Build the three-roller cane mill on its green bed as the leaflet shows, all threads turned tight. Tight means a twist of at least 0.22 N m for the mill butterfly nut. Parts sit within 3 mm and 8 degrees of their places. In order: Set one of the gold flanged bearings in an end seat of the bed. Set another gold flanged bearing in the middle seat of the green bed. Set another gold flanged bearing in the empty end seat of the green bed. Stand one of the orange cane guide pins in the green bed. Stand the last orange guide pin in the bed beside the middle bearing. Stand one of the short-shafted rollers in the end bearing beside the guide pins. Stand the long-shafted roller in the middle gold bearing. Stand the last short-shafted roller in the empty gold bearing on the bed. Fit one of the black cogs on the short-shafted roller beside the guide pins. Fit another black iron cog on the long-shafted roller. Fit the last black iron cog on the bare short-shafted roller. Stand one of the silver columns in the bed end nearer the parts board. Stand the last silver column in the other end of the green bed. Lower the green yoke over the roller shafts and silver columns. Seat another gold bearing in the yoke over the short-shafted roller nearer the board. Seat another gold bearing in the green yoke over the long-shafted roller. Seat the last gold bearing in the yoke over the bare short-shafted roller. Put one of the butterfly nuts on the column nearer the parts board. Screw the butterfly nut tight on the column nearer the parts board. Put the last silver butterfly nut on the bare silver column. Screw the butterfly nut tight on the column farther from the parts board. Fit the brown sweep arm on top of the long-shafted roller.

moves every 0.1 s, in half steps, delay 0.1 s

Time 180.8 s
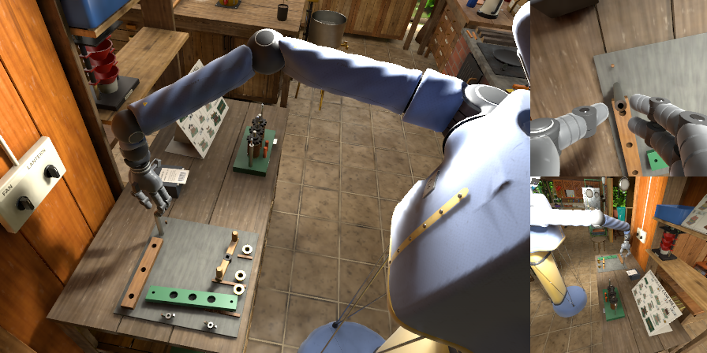C547 R419739430505600498591495459024t500476676i515522678m485523678e510615473

R501512494
R504530495
R504542495
R502546499
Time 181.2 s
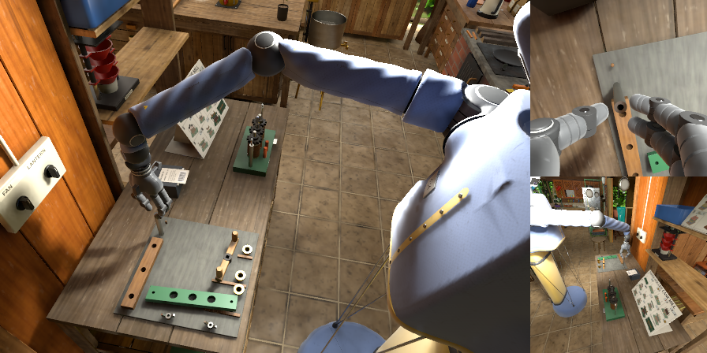C547 R419742430505600498591495459024t500476676i515522678m485523678e509617472

R502544499
R503538498
R503530498
R502518499
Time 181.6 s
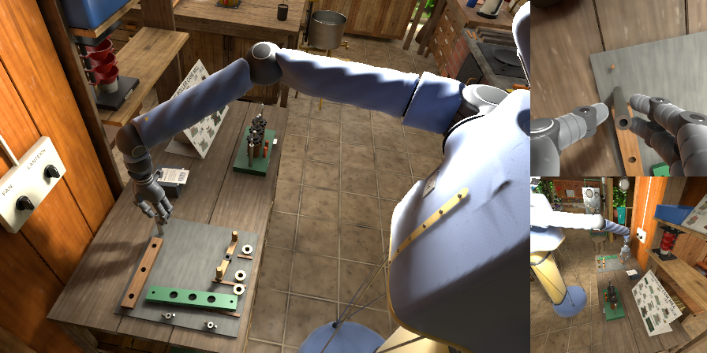C547 R419752430505600498591495459024t500476676i515522678m485523678e509623470

R502506499
hold
R503498498t500503501i500495500m500496500
Rt500504501m500495500
